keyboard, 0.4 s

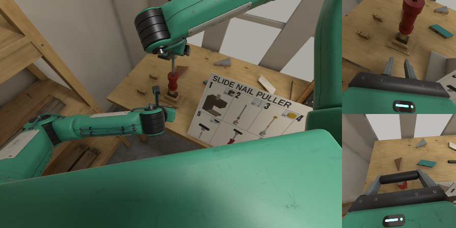R 10 332 460, 23 70 68, 95 -1 -32, 99. L -24 537 340, 15 71 69, 98 -1 -21, 30. Base. Camera 632, 0 87 49, 100 0 0

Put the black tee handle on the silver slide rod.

R> a1 z11 L> z45
